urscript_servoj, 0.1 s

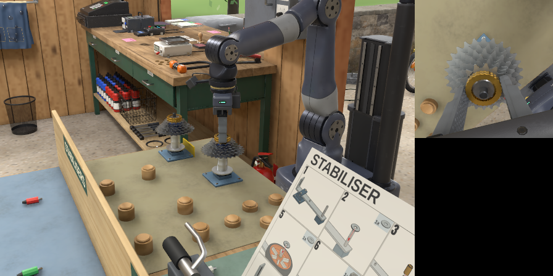R joints -7 14 86 1 81 36, 439 46 1010, -1 1 -100, -49 -87 0, 44. Torso joints 403. Base. Camera 988 1044 1457, -42 -83 -37, -89 45 -1
servoj([-0.1157, 0.2368, 1.5021, 0.0091, 1.4067, 0.6301])
rq_move(153)
set_torso([0.403])
set_base([0.000, 0.000, 0.0000])

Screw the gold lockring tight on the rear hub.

servoj([-0.1226, 0.2367, 1.5001, -0.0028, 1.4046, 0.7960])
rq_move(179)
set_base([0.000, 0.000, 0.0003])
